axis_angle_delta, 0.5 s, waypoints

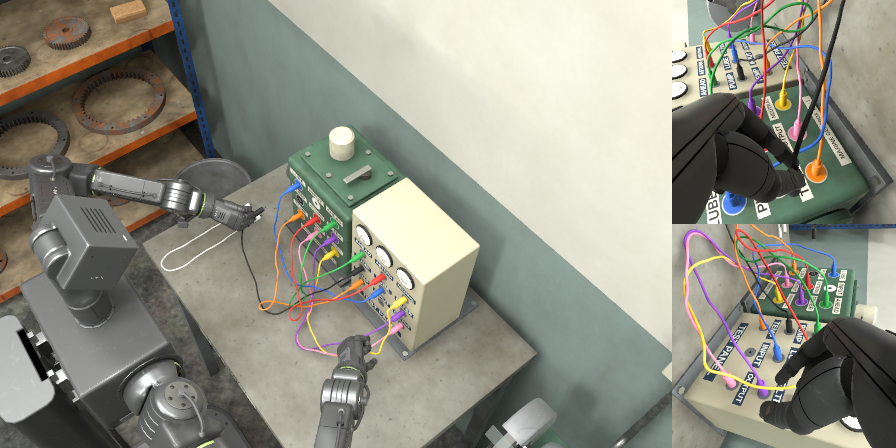R 458 -265 207, 72 -9 -69, 14 99 1, 9, tips 13 24 105, 12 55 106, 5 36 62, -8 34 55, -18 33 50. L 478 235 138, 79 13 -60, -15 99 1, 0, tips 12 -30 105, 14 -45 106, 5 -37 55, -8 -36 49, -18 -35 44. Base. Camera 72 -688 1464, 34 47 -81, 80 -60 -1

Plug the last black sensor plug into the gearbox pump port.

right rotation: -0.19 -0.18 0.97 0.7; gripper: 0.9; thumb: 0.0 0.0 0.0; index: 0.0 0.0 0.0; middle: 0.0 0.0 0.0; ring: 0.0 0.0 0.0; little: 0.0 0.0 0.0
left position: 5.2 -1.4 1.0; rotation: -0.05 -0.03 -1.00 9.8; thumb: 0.1 -0.7 -0.2; index: 0.0 0.8 -0.3; middle: 0.0 0.0 0.0; ring: 0.0 0.0 0.0; little: 0.0 0.0 0.0
base: 0.1 0.0 0.0
